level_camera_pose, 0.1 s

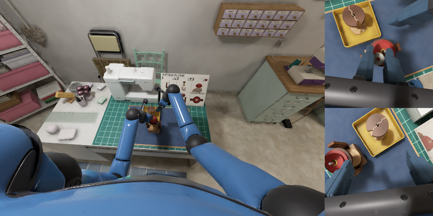R -13 721 516, -33 92 22, 43 -6 90, 94. L -87 728 425, 28 84 46, 85 0 -52, 21. Base. Camera 977, 0 83 56, 100 0 0
R497680379467592522543494590094 L478682356528584546585500448021 B500500500

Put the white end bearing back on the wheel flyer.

R500679383463589528555496584094 L483682358530584545583500445000
